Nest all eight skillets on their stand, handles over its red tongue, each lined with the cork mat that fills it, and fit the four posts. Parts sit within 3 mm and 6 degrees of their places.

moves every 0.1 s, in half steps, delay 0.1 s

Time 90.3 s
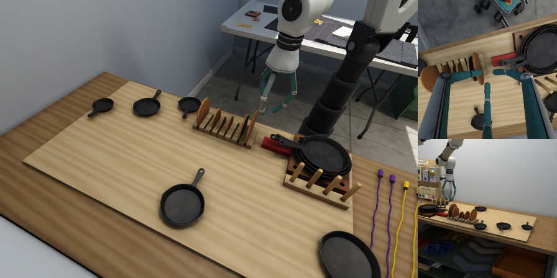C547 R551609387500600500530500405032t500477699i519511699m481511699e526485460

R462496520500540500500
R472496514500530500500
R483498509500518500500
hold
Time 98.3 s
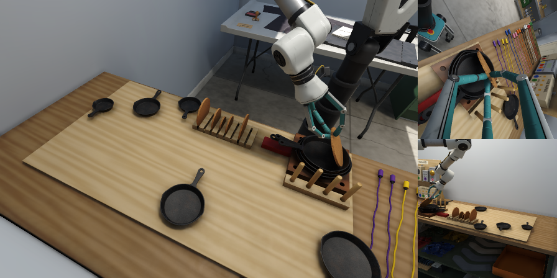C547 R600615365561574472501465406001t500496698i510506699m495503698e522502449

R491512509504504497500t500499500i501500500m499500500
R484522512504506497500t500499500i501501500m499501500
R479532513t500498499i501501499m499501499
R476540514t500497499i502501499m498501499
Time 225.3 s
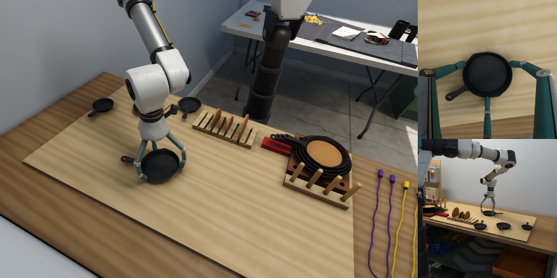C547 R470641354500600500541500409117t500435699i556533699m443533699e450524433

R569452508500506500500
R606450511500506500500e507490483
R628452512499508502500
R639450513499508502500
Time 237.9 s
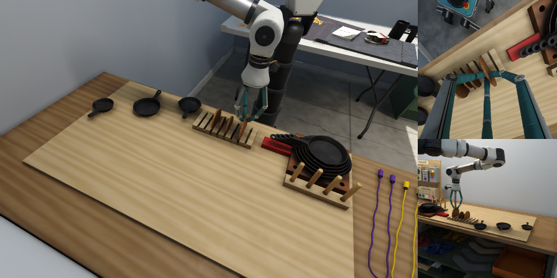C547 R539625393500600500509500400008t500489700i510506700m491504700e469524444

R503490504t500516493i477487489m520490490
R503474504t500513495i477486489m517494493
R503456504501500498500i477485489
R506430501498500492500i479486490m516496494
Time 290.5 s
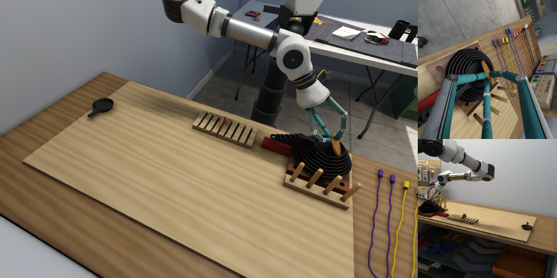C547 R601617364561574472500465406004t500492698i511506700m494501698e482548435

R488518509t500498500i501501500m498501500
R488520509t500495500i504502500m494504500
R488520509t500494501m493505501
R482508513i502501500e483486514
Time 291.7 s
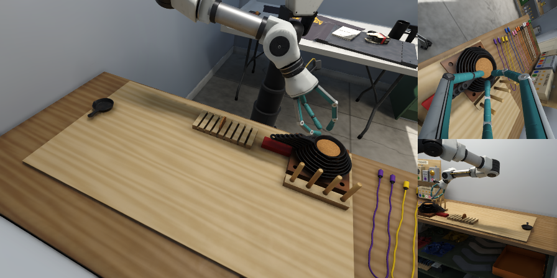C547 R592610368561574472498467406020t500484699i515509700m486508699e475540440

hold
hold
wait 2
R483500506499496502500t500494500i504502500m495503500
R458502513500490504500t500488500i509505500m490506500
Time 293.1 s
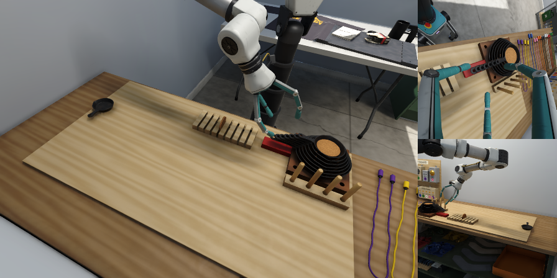C547 R554615380555583493533471410101t500443700i549529700m451529699e463523455

R365512542500462516500
R365512542500464516500
R365514542498464515500
R364514543497464517500
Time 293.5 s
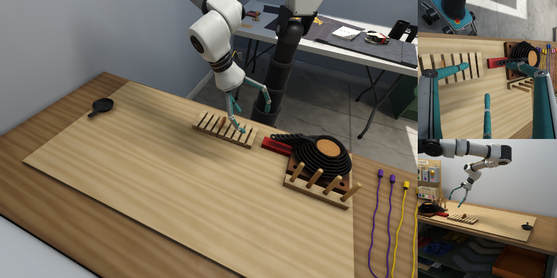C547 R534617386549587503550474418102t500442700i550529700m450529699e461518462

R364514543497462517500
R365512542497462517500
R365512542496464516500
R367514543496464516500
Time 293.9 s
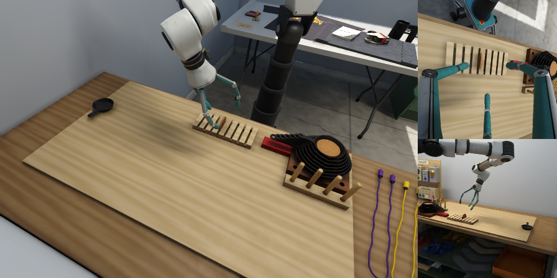C547 R511620393540591510568478430103t500442700i550529700m450529699e459514467

R364514543494464515500
R366514544494464515500
R365514546493464517500
R365514546491464516500e493486528
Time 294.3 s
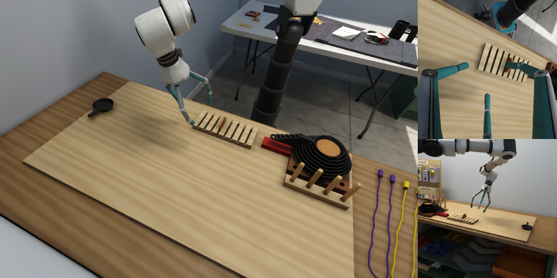C547 R488623400531594514582481446103t500442700i550529700m450529699e458510472

R365514546491464516500
R366514544490464513500
R365514546490464513500
R363514545490464513500
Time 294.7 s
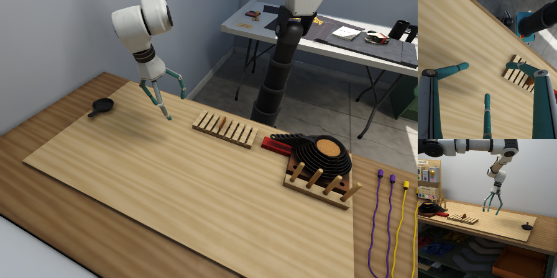C547 R462626408519597515593486467103t500442700i550529700m450529699e457507476

R365514546489464512500
R365512546489464512500
R364514548487464511500
R364514548487462511500
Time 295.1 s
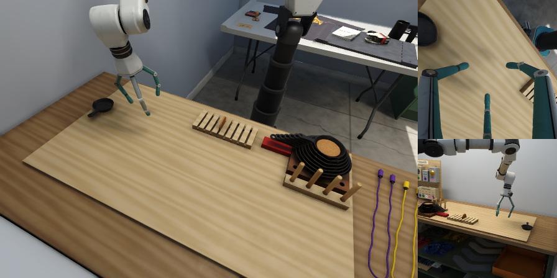C547 R442629414512599512598490485103t500442700i550529700m450529699e457504479

R362514547487462511500
R362514547487464511500
R365514546485464510500
R370512545486466508500
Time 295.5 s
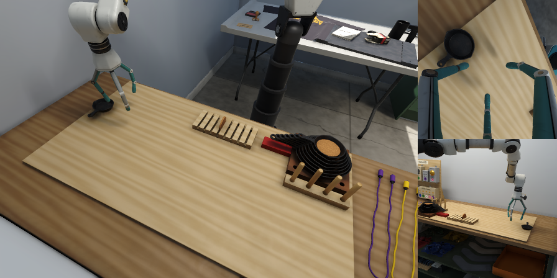C547 R416632422504600506600495508103t500442700i550529700m450529699e457504480

R392510538487470507500
R417506530490478506500
R451502518493486505500
hold
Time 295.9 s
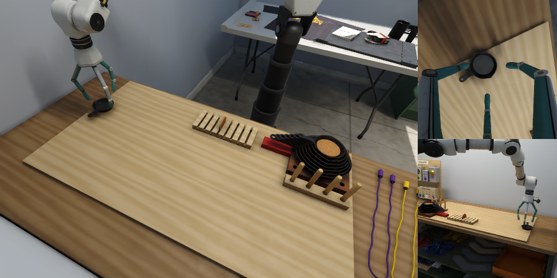C547 R401634426501600500598499521103t500442700i550529700m450529699e457507479

hold
hold
hold
hold
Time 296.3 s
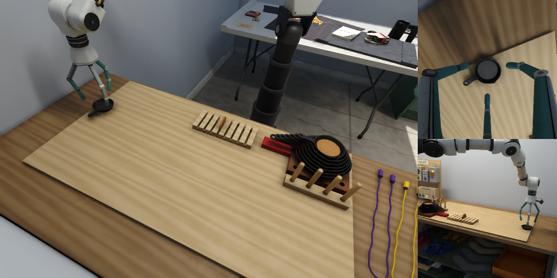C547 R399634427500600499597500523103t500442700i550529700m450529699e457507479

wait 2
R503508502502502501500
R506522501
R506536501
R503542502502502501500
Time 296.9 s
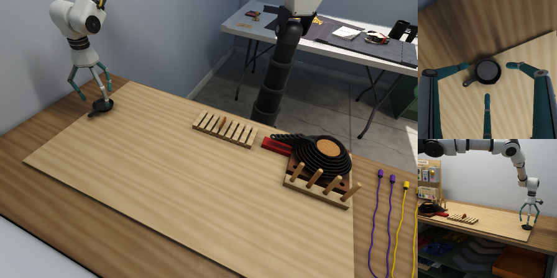C547 R399637427500600500597500523103t500442700i550529700m450529699e457509477

R503540502
R503532502
R505520503
hold
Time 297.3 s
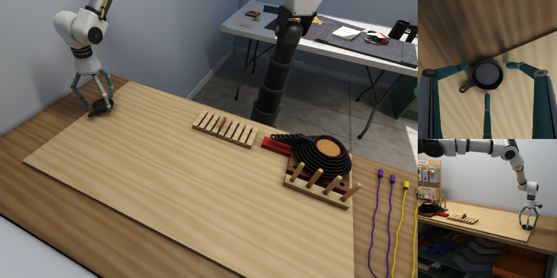C547 R399644427500600501598500522103t500442700i550529700m450529699e457513474

hold
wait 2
Rt500506500i496497500m505497500
Rt500511500i491494500m510494500
Rt500512500i490494500m511494500
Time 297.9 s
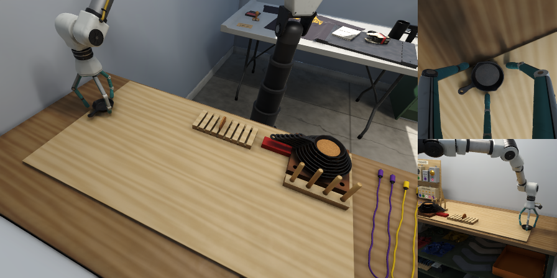C547 R399644427499600501598500522096t500446700i548528700m453527699e457513473

Rt500512500i490494500m510494500
Rt500503500i497498500m503498500
Rt500505499i492496499m508495499
Rt500507498i489494498m511494498
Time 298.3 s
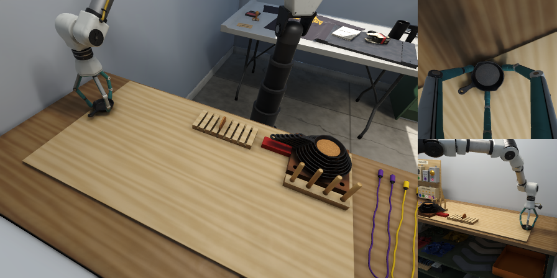C547 R399644427500600501598500522077t500456700i540523700m461523700e457513473

Rt500507499
R506488501i491495499
R509472500500502500500
R532462492500506500500
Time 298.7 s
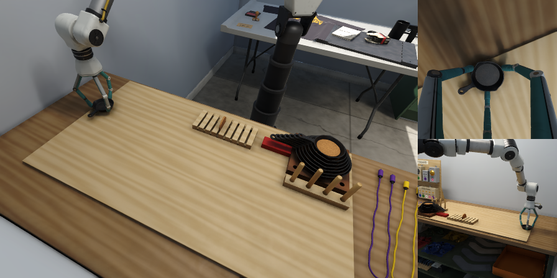C547 R400642426500600501598500522075t500457699i539522700m462522699e457512474

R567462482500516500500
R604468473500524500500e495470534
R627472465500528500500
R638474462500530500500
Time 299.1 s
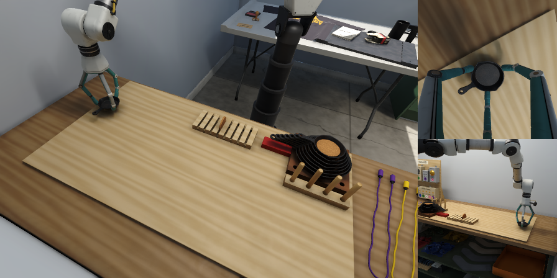C547 R413638422500600501599500511075t500457699i539522700m462522699e457506480

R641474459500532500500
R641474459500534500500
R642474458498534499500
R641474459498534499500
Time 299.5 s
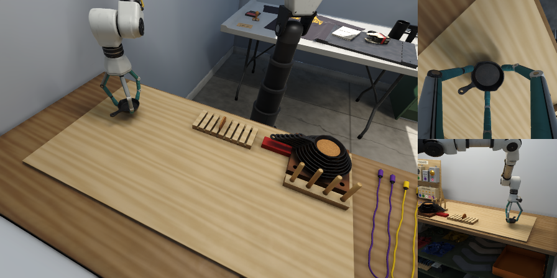C547 R435635415499600501600501493075t500457699i539522700m462522699e457501483

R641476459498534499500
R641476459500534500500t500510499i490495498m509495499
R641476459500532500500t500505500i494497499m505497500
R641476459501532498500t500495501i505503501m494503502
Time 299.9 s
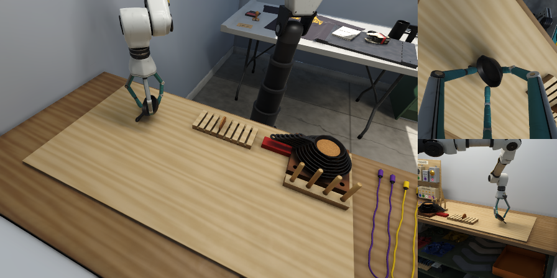C547 R457631408499600501597501475049t500468698i527516698m474515698e457502482

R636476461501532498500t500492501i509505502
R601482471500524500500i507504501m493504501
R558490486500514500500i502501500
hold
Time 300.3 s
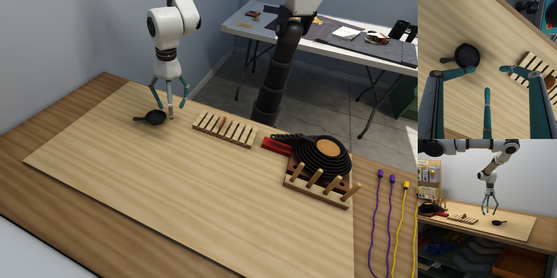C547 R475628403499600501592501461067t500460699i535520699m466520699e457505478

hold
hold
hold
R501490503t500496500i503502500m496502500
R501482503t500490500i508505500m491505500
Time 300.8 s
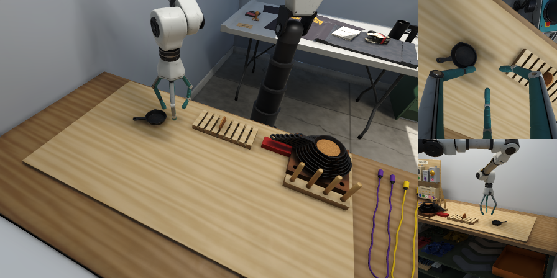C547 R476628403500600501592501461069t500459699i535521699m465520699e457505477

R503476504t500485500i513507500m487507500
R503476502t500487500i512507500m488507500
R503482502
Rm497502500
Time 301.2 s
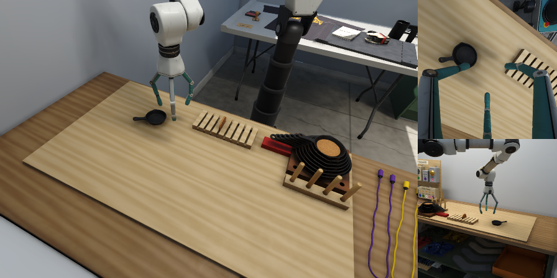C547 R476625403500600501592501461101t500443699i549529699m450528700e457504479

R501494503
hold
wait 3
R489502508500506500500
R474510513500514500500
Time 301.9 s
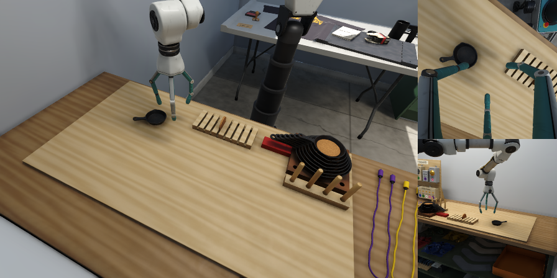C547 R476625403500600501592501461102t500443699i550529699m450529700e457504479

R452520524499526502500
R435528530499536502500
R423532535497542501500
R421534536497544501500
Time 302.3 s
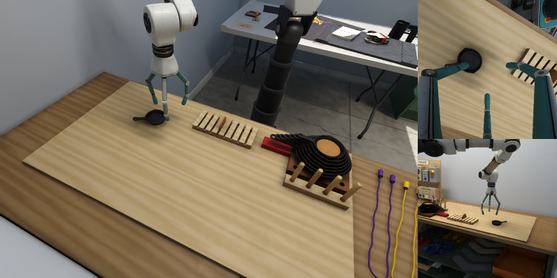C547 R466629407499600501584501445102t500443699i550529699m450529700e457502481

R432528531497538501500
R447522525500530500500
R469512515500518500500
hold
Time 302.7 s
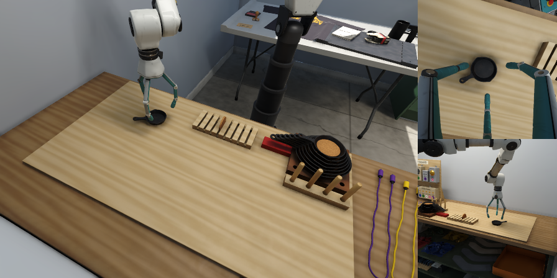C547 R456634411500600501572501431102t500443699i550529699m450529700e457501482

hold
hold
hold
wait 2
R503508502
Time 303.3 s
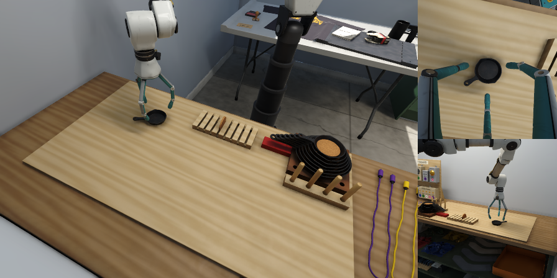C547 R455634411500600501571501430102t500443699i550529699m450529700e457501482

R506522501497502501500
R506536501
R503544502
R503542502
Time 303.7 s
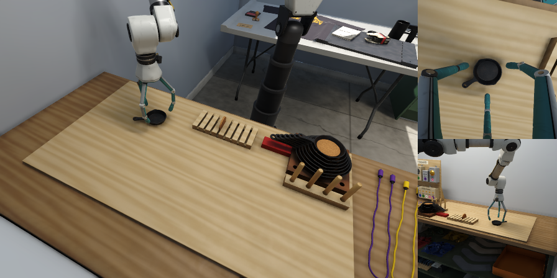C547 R456640411499600500571500429102t500443699i550529699m450529700e457503480

R503536502
R502520501
R503510502500500500500
R503502504
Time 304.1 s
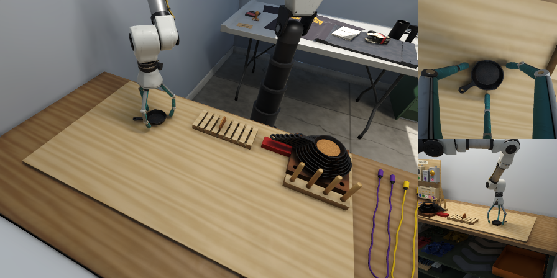C547 R456644411499600500571500429102t500443699i550529699m450529700e457505478

hold
hold
Rt500503500i498498500m502499500
Rt500509500i493495500m507496500
Rt500512500i490494500m510494500
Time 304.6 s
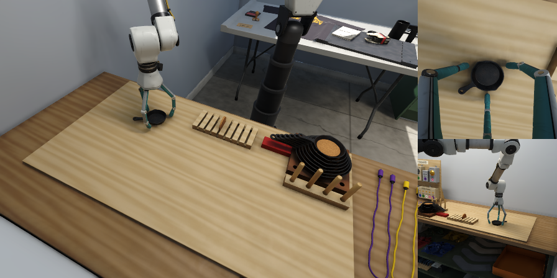C547 R456644411500600500571500429095t500447699i547527699m453527700e457505477

Rt500512500i489494500m510494500
Rt500501500i499500500m501499500
Rt500504499i494497499m505497499
Rt500508499i489493499m510494499
Rt500509499m511494499
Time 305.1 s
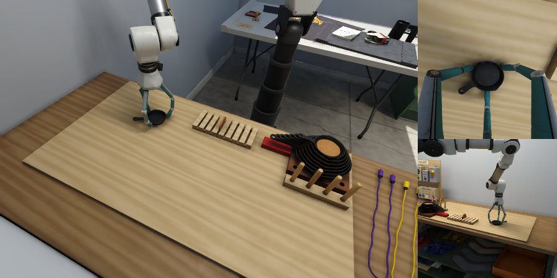C547 R456644411500600500571500429076t500456699i539523699m461522699e457505477

R502492501t500509500i489493499m511494499
R503476502
R509458500500502500500t500508499
R534440492500506500500
R568430481500512500500
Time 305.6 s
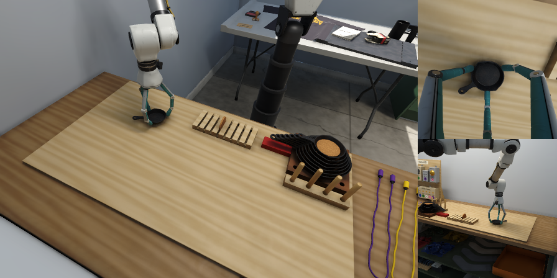C547 R456641411500600500570500429076t500457699i539523700m461522699e457503479

R602434469500516500500
R624444461500518500500
R637456459500518500500
R640464459500518500500
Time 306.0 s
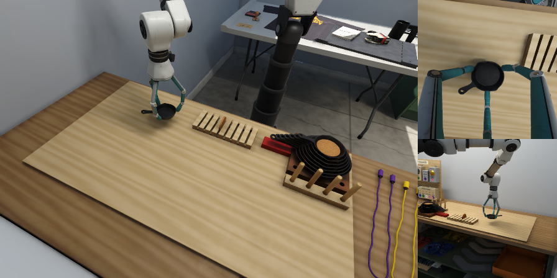C547 R475630405500600500563500422076t500457699i539523700m461522699e457504478

R641468457500518500500
R643470456500518500500
R643472456498518499500
R643472456498518499500
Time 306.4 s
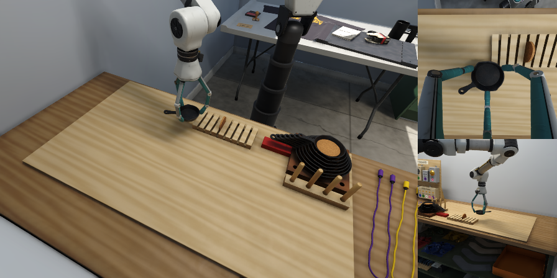C547 R494626398499600500556500417076t500457699i539523700m461522699e458512470

R642474458500518500500i488494498
R644474459500518500500
R643474456500518500500e542568409
R642474458498518499500e549564408
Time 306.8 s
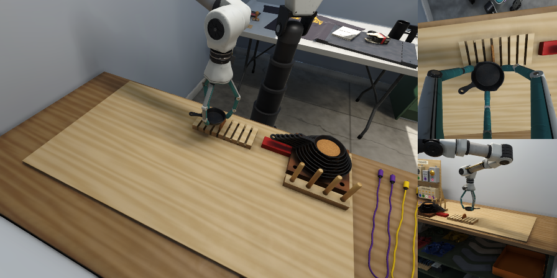C547 R517623391499600500547500412076t500457699i538523699m461522699e463524456

R643472456498518499500e555556405
R642472458498518499500
R642472458500518500500
R642472458500518500500
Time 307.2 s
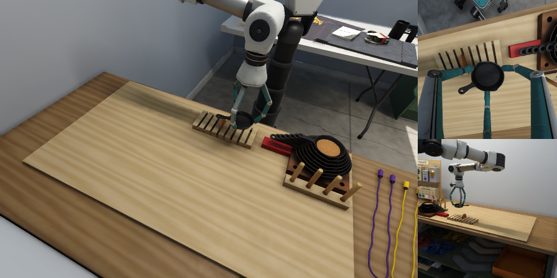C547 R540619383500600500538500407076t500457699i538523699m461522699e473534440

R643474456500518500500
R643474456498518499500
R645474457498518499500
R644474459498518499500
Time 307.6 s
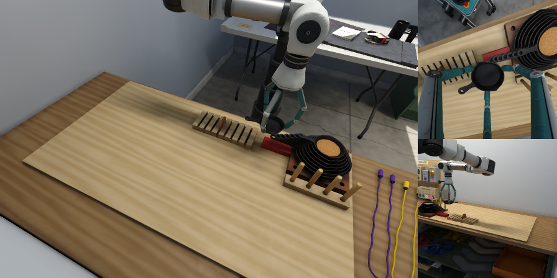C547 R563615376500600500528500404076t500457699i538523699m461522699e489542424

R644474459497518501500e616520418
R642478458497518501500
R641486457497518501500
R634498460500518500500
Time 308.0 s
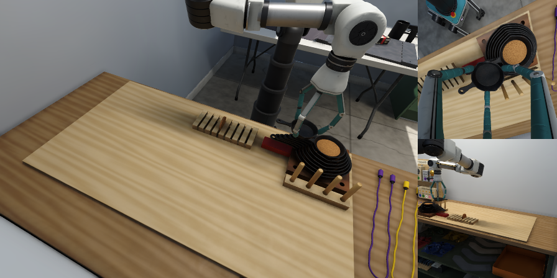C547 R589612367499600499517499401075t500457699i538523699m461522699e509545411

R608514471500516500500i489494498m512495498
R575524480498512499500
R542522491
hold
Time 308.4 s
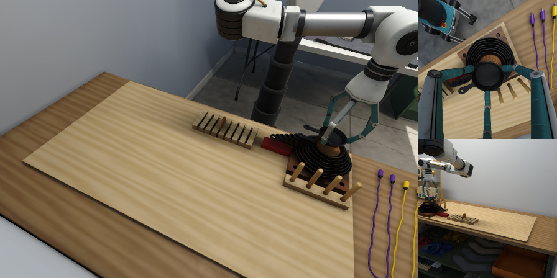C547 R603615363499600500510500400075t500457699i538523699m461523699e523548406

hold
hold
R501498503500500500500
hold
hold
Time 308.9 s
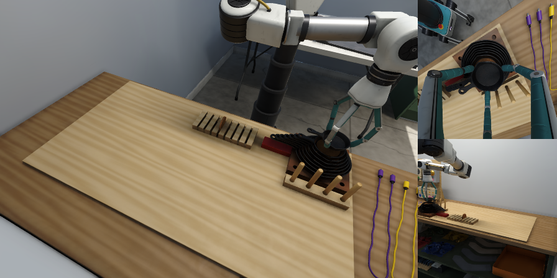C547 R604616362499600499509499400075t500457699i538523699m461523699e523549406

hold
R503512506503500499500
R503526511
R503534511
R502532508
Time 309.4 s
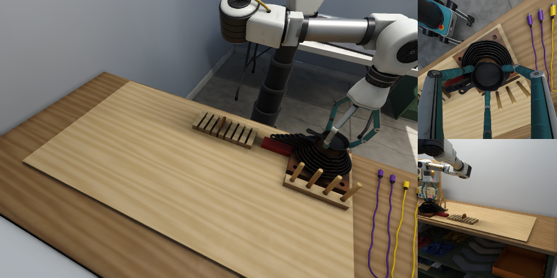C547 R604619363500600500509500400075t500457699i538523699m461523699e524551407

R502520505
hold
hold
hold
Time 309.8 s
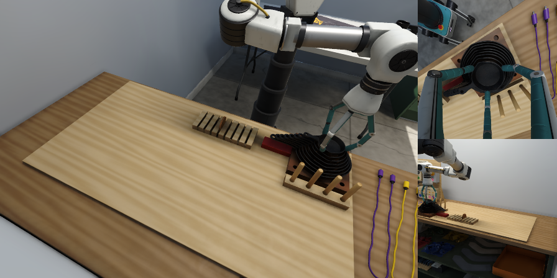C547 R604622364500600500509500400075t500457699i538523699m461523699e524552408

hold
Rt500504500i494497500m506497500
Rt500500501i500500501m500500501
R502492501t500499500i501500500m499500500
R502490501t500498499i501501499m499501499
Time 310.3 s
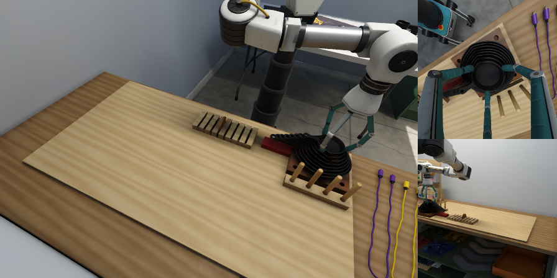C547 R604622364500600500509500400079t500456700i540524700m460524700e524552408

R502482501t500498499i501501499m499501499
R503474504t500498500i502501500m498501500
R503458504t500492500i507503500m493504500
R501446503t500491500e494472490
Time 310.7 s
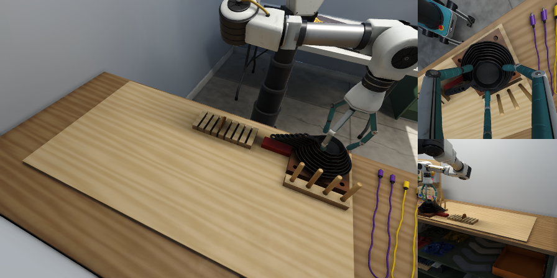C547 R604619364500600500509500400086t500452699i543526699m456526700e524551407

R502436501500498500500t500493500
R501438503t500497501
R501450503
R501466503
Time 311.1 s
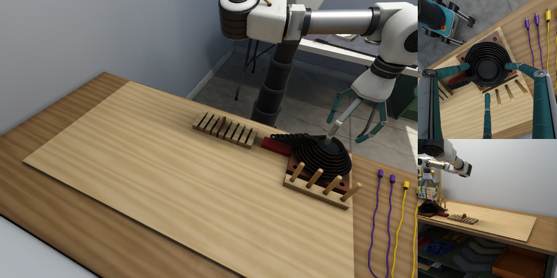C547 R604610364500600500510500400097t500444700i547527699m452528699e523546405

R501480503
hold
hold
hold
